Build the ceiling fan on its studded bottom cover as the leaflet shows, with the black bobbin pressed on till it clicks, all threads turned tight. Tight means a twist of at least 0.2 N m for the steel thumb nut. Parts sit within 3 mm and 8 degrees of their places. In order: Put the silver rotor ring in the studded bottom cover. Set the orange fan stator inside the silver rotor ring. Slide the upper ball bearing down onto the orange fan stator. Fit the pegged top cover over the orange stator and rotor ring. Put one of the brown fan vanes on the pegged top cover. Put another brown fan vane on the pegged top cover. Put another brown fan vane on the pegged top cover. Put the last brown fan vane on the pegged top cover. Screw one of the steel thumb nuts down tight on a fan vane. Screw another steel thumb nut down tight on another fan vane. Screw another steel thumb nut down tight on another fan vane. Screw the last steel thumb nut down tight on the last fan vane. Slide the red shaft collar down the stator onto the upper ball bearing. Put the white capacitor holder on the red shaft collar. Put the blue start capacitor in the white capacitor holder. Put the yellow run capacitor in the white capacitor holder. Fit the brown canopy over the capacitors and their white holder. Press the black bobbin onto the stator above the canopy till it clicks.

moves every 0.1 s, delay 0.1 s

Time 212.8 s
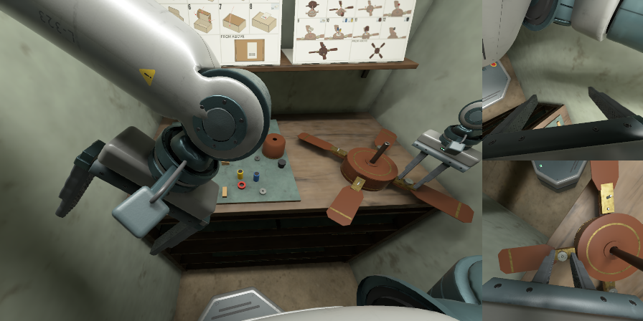C547 R644629339500600500442500581038e663553256 L449574277430570489429432517128e423489304

R499498499500428500500
R499499499500435500500
R500499499500451500500
R500499499500470500500
hold
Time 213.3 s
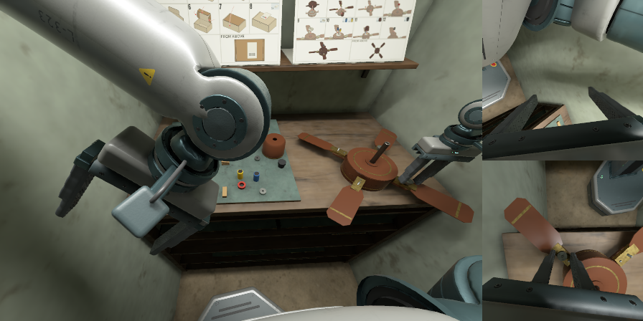C547 R644629339500600499400500507038e663553256 L449574277430570489429432517128e423489304

hold
hold
R499498499
R499498499500500500462
hold
hold
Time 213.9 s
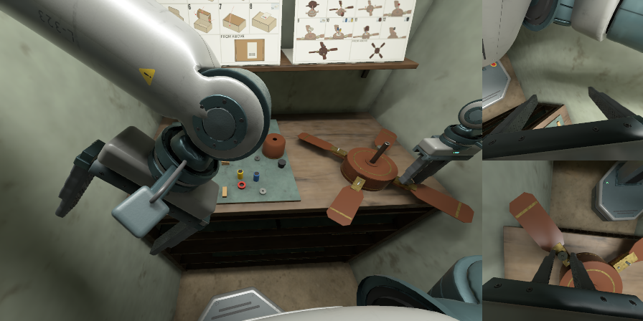C547 R645629339500600499400500500029e663553256 L449574277430570489429432517128e423489304

hold
R499499499501503500500
R499499499501522500500
R499499499501543500500e501504500
R499499499500561500500
R499499499500568500500
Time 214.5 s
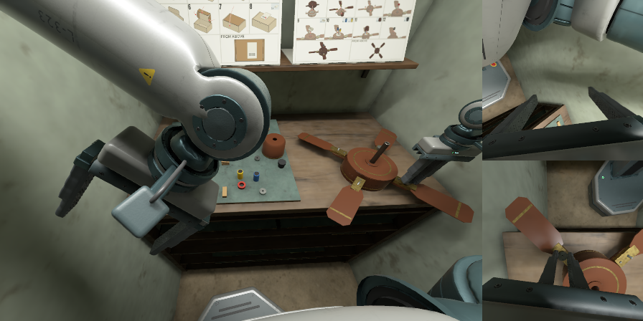C547 R645629339500600500402500517023e663553256 L449574277430570489429432517128e423489304

R499499499500571500500
R499499499500572500500
R499499499500573500500
R499499499500573500500
R499499499500572500500
